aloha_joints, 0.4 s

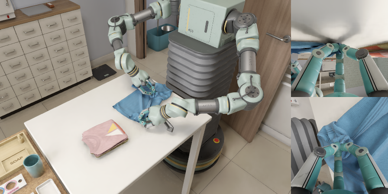R joints 77 26 -96 89 -86 82 -98, 411 -17 884, -45 42 -79, 46 -64 -61, 0, tips 0 -4 148, 3 6 146, -9 1 148. L joints 58 39 -71 85 109 -53 -88, 584 95 865, 24 -69 -68, 72 60 -35, 0, tips 0 7 148, 8 -4 149, -7 -3 149. Torso joints 390. Base. Camera 1070 662 1642, -51 -57 -65, -74 67 0
[1.015, 0.683, -1.246, 1.484, 1.897, -0.929, -1.536, 0.00, 0.000, 0.007, 0.148, 0.008, -0.004, 0.149, -0.007, -0.003, 0.149, 1.348, 0.453, -1.683, 1.556, -1.507, 1.433, -1.713, 0.00, 0.000, -0.004, 0.148, 0.003, 0.006, 0.146, -0.009, 0.001, 0.148, 0.390, 0.000, 0.000, 0.000]

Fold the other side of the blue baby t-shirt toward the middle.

[1.021, 0.687, -1.242, 1.480, 1.910, -0.938, -1.541, 0.30, 0.000, -0.021, 0.128, -0.028, 0.017, 0.117, 0.029, 0.017, 0.116, 1.375, 0.403, -1.686, 1.515, -1.426, 1.456, -1.514, 0.28, 0.000, 0.024, 0.128, -0.026, -0.014, 0.120, 0.026, -0.015, 0.118, 0.390, 0.000, 0.000, 0.000]
